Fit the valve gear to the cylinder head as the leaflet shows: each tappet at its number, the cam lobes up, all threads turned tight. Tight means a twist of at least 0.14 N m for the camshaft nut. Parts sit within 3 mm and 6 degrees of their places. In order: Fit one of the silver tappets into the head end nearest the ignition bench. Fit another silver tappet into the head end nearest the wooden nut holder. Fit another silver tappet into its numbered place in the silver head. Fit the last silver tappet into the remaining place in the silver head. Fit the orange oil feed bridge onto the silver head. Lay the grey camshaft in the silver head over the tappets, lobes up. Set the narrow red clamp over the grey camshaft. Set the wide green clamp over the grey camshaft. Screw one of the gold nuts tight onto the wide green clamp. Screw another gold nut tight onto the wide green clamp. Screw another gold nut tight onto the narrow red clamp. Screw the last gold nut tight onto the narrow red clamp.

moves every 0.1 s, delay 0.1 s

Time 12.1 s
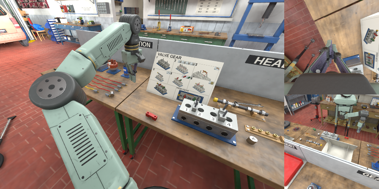C538 R486568381500600500578500563000e447539306 E518538

B521531500
B523533500
B522532500
B518527500
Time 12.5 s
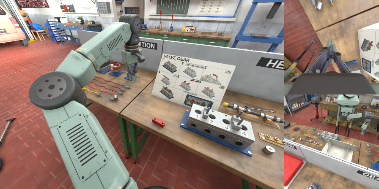C538 R486569380500600500578500563000e449539304 E518538

B513519500
hold
hold
hold
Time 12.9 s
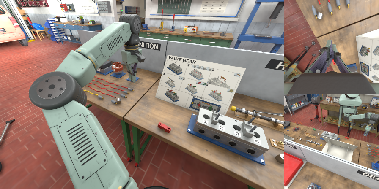C538 R486569380500600500578500563000e447539305 E518538

hold
hold
hold
hold
R494506502500493500540
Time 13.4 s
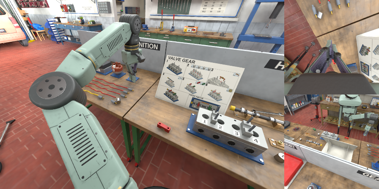C538 R486569380500600500578500563000e447539305 E518538

R487514504500485500540
R475526508500472500540
R465535511500461500540
R460541513500453500535
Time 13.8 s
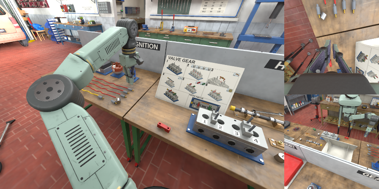C538 R481574382500600500562500579010e445541304 E518538

R459543512500451500500
R462540511501456500500
R468535510501464500500
R480530506500477500500
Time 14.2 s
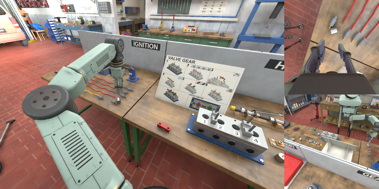C538 R462594388500600500493500600045e439549302 E518538

R492525503500489500500
R498516501
R499508500
R500503500
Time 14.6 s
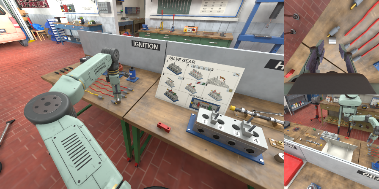C538 R459603389501600500477501597045e437553302 E518538

hold
hold
hold
R499510500
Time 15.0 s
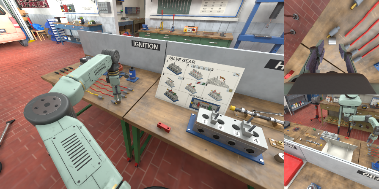C538 R459603389500600500477500597045e437553302 E518538

R499519501
R499521501
R500515501
R500510500
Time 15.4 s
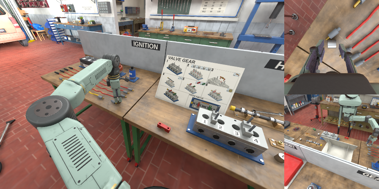C538 R458610389500600500478500597045e437556302 E518538

R499506500
R499503500
R500501500
hold
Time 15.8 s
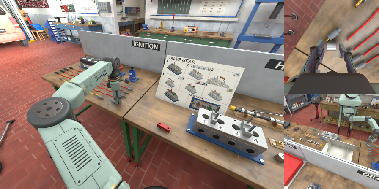C538 R458612389500600500477500597045e436557302 E518538

hold
hold
R500500500500500500460
R500500500500500500460
R500500500500500500460
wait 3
R500500500500500500460
R500500500500500500462
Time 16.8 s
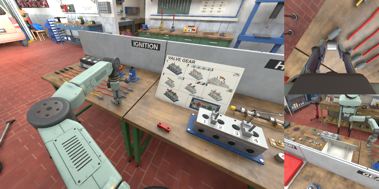C538 R458612389500600500477500597034e436557302 E518538

hold
hold
hold
hold
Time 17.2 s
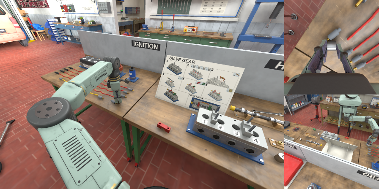C538 R458612389500600500477500597027e436557302 E518538

hold
hold
R501495500
R502487501
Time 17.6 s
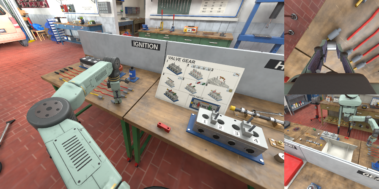C538 R458612389500600500477500597027e436557302 E518538

R510478499500504500500
R521473496500511501500
R534477491500517501500
R545489485500521500500
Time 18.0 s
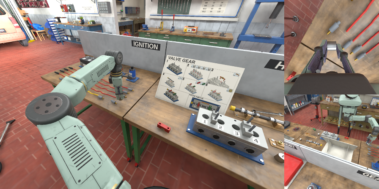C538 R464603388500600500488500599027e438553302 E518538

R550499482500523499500
R552501481499524499500
R554501481499524500500
R551501481500523500500
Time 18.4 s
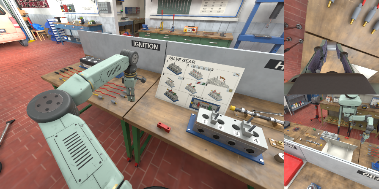C538 R488602380499600500525500597027e440551304 E518538

R543505484500520499500
R530513488499514499500
R518519493499508499500
R509522497
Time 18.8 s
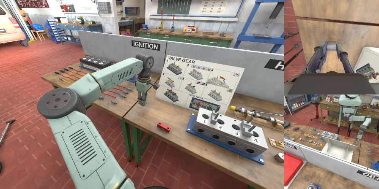C538 R501606375500600500545500589027e442552307 E518538

R502517500500501500500
R500511500
R500505500
hold
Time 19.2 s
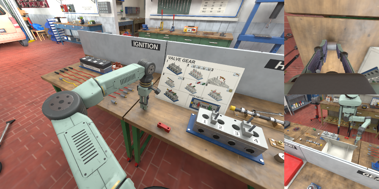C538 R503612374500600500547500588027e442556308 E518538

hold
R500500500
hold
hold
R500500500500500500510
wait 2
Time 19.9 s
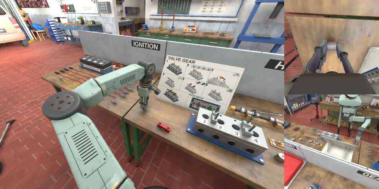C538 R503612374500600500547500588028e442556308 E518538

hold
R500494500
R500482500
R491475502500501500500
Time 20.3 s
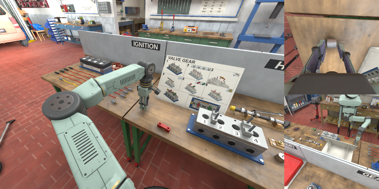C538 R503611374500600500547500588037e442555308 E518538

R474476507500502500500
R457485512500504500500
R445495515500505500500
R439501516500506500500
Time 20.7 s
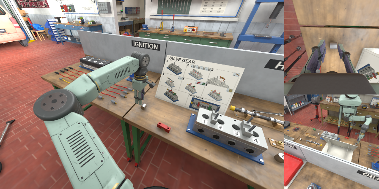C538 R493602377500600500550500587037e440553305 E518538

R437503517500506500500
R438502517500506500500
R439502516500505501500
R448504514501505501500
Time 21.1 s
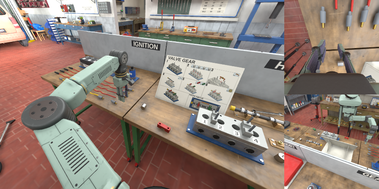C538 R464603385501600499558500581037e435556300 E518538

R463507510
R479508506500502501500
R491507503
R499505501
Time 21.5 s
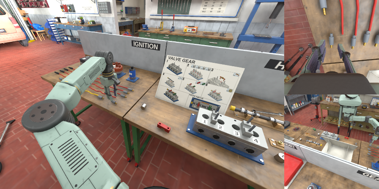C538 R450605388501600500561500579037e435558300 E518538

hold
hold
hold
R500509501
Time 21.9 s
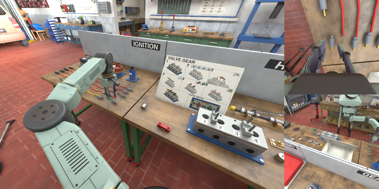C538 R450607389500600500561500579037e435558301 E518538

R500518501
R500520501
R500516500
R500510500
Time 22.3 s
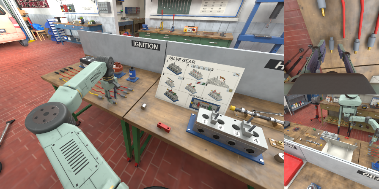C538 R450612389500600499561500579037e434561301 E518538

R500506500
R500503500
hold
hold
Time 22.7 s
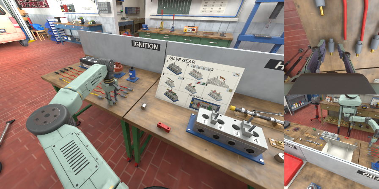C538 R450615389500600500561500579037e434563301 E518538

hold
R500500500500500500476
hold
hold
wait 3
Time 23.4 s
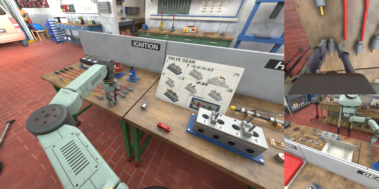C538 R450616389500600500561500579024e434563301 E518538

hold
hold
hold
hold
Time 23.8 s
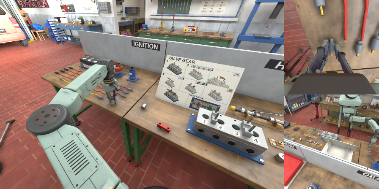C538 R450616389500600500561500579017e434563301 E518538

R501496501500499500500
R502490503500498500500
R508489508500496500500
R515495515500492500500
R518502518500491500500
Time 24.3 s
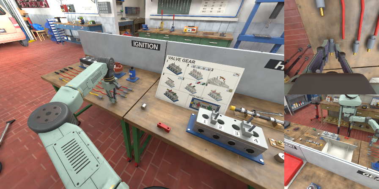C538 R451613390500600500559500581017e435561302 E518538

R514507515501492500500
R508508508501495500500
R503507503
hold
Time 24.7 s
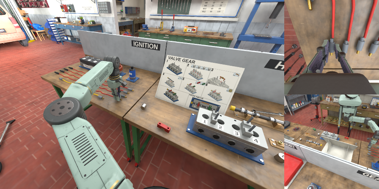C538 R457615396500600500549500587017e440562308 E518538

R500502500
hold
hold
R500500500500500500510
hold
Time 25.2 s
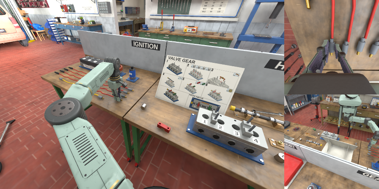C538 R457616396500600500549500587017e440563308 E518538

hold
hold
hold
hold
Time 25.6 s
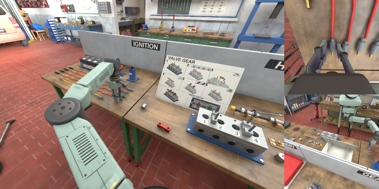C538 R457616396500600500549500587027e440563308 E518538

R500494500
R500483500
R505474498499496501500
R513470496498488501500
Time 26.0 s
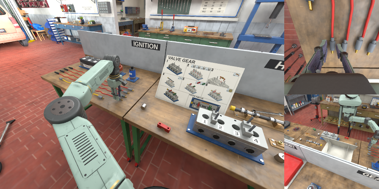C538 R457611396500600500549500587027e440561308 E518538

R522475493497479502500
R531486490495469504500
R537495488494464506500
R539498488495462507500
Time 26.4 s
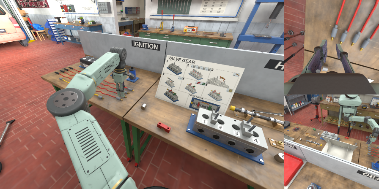C538 R467603393497600494516507598027e444555310 E518538

R538497488496462507500
R537497487496462508500
R537497488496463508500
R538497488497463509500
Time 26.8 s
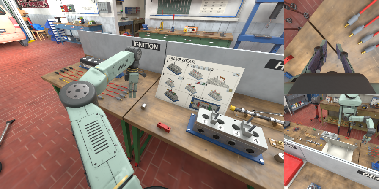C538 R484602388491598484461511592027e451551314 E518538

R537497489498464510500
R536497488498466511500
R530499490498471510500
R523502493499478508500
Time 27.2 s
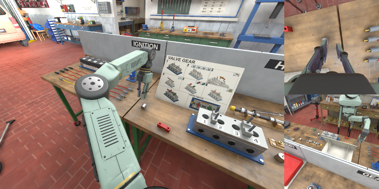C538 R500600382486596475418503557027e463547320 E518538

R512505496500487504500
R505506498500494501500
R501504500
hold
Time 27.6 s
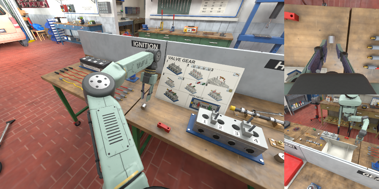C538 R504602381486595473411500546027e464547322 E518538

hold
hold
R499505499500500500518
R499510497
R498516495
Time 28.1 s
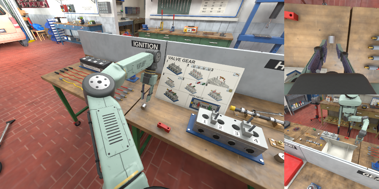C538 R504604381486595473411500547034e464548322 E518538

R498519494
R497520494
R497519495
R498513497
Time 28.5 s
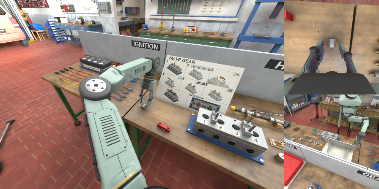C538 R503612379486595473412500547045e461551321 E518538

R499507498
hold
hold
R500500500
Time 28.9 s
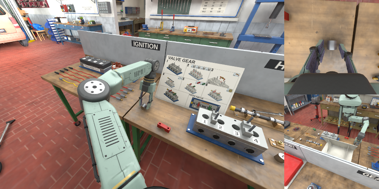C538 R502614378486595473411500546045e459552320 E518538

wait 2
R500500500500500500460
R500500500500500500460
R500500500500500500460
R500500500500500500460
hold
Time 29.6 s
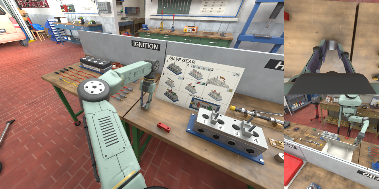C538 R502614378486595473411500546029e459552320 E518538

hold
hold
hold
hold
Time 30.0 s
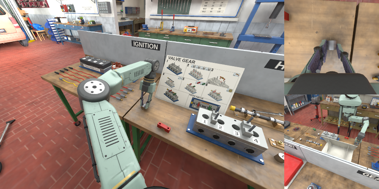C538 R502614378486595473411500546029e459552320 E518538

hold
R500497500502500499500
R500490499506500497500
R500483498512500494500
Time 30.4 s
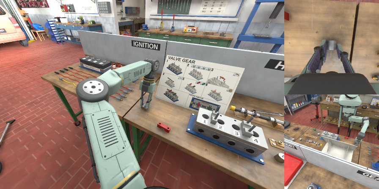C538 R502614378487596475411500546028e459552320 E518538

R499479498518500490500
R498480497522500488500
R498485497523500487500
R498490497523500487500
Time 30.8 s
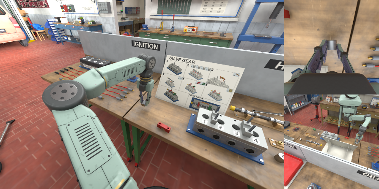C538 R502606377500600502411499547028e446547309 E518538

R498494497523500487500
R498497496523501487500
R499500496524501487500
R499504497524500487500
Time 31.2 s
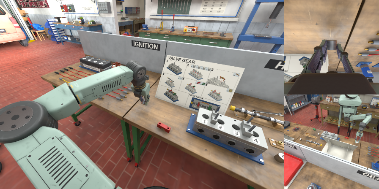C538 R501603376518592535412499547028e430551291 E518538

R498507497523500487500
R498511497523500487500
R498516497522500488500
R499518497520501489500
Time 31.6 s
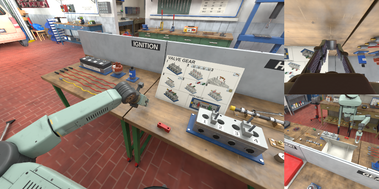C538 R500608374534567566411500546028e417572269 E518538

R500516498514501492500
R500512499508500496500
R500508500504500498500
R500503500502500499500
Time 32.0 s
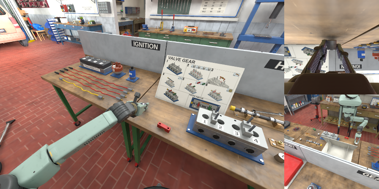C538 R500613374539554574412500547028e416585261 E518538

hold
hold
hold
R500500500500500500517
hold
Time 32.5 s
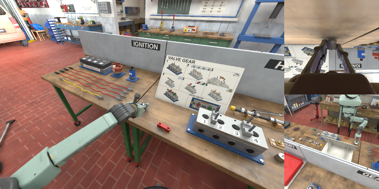C538 R500614374540553575412500547029e416588260 E518538

hold
hold
hold
hold
